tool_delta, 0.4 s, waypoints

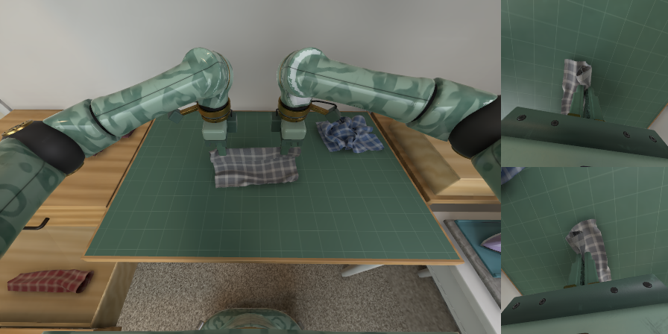R 92 369 356, 0 100 6, -1 6 -100, 3. L -76 370 354, 0 100 6, 1 -6 100, 6. Base. Head 0 52. Camera 1281, 0 78 62, 100 0 0

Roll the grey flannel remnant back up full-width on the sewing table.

R501464538500500500502 L501538539 E500500
